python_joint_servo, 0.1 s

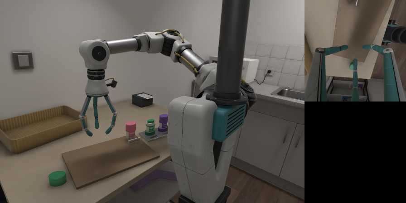R joints 121 17 -104 99 -66 82 102, 435 62 148, 0 -1 -100, -91 41 0, 55, tips 0 -34 199, 30 17 199, -29 17 199. Torso joints 285. Camera -140 418 497, 62 -71 -32, -74 -67 6
arm.servo_j([2.116, 0.299, -1.809, 1.733, -1.158, 1.427, 1.775])
arm.gripper.move(0.055)
arm.move_thumb(0.000, -0.034, 0.199)
arm.move_index(0.030, 0.017, 0.199)
arm.move_middle(-0.029, 0.017, 0.199)
torso.move(0.285)

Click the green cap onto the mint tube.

arm.servo_j([2.093, 0.107, -1.803, 1.581, -1.145, 1.401, 1.857])
arm.move_index(0.029, 0.017, 0.199)
